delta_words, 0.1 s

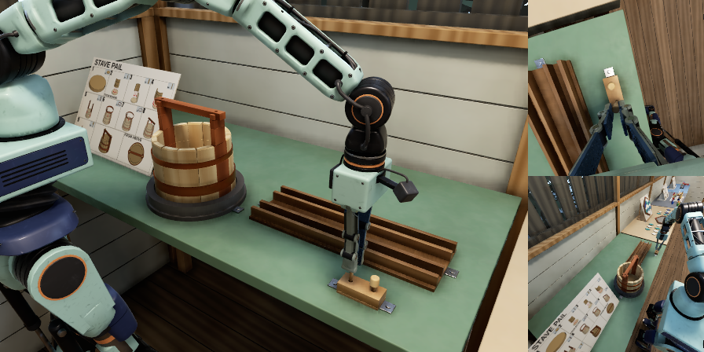R 153 468 608, -1 100 0, -59 0 -81, 14. Base. Camera 545, 0 45 89, 100 1 0

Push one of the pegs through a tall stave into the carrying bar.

R left 11 up 41 away 9 tipaway 0 close 14
